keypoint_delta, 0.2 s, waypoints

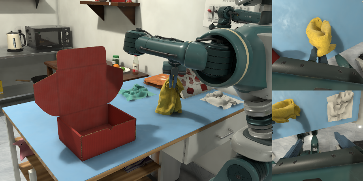R 435 246 1270, 0 100 0, 78 0 63, 110. L 194 393 1204, 0 98 18, 100 1 -6, 7. Base. Camera 570, 1 33 94, 100 -3 0

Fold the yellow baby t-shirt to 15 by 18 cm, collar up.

R500500500 L500459493496494523505494523 B500500500
